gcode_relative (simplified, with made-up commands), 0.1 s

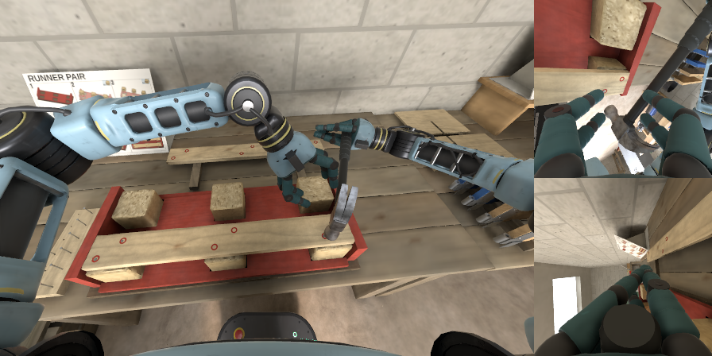R 603 -166 169, 32 95 0, -7 2 -100, 0, tips 19 22 128, 19 31 141, -19 12 140, -19 -10 140. L 370 -100 193, -15 -58 -80, 35 -79 50, 50, tips 18 33 131, 19 -33 131, -19 -33 131, -19 33 131. Base. Head 0 50. Camera 132 -2 515, 63 0 -77, 0 -100 0

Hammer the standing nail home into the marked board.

T1 M100 (middle) 0.0 -0.5 -0.9
T2 G91 G1 X3.3 Y-3.3 Z3.3 A0.0 B-2.2 C-3.4 S50.7
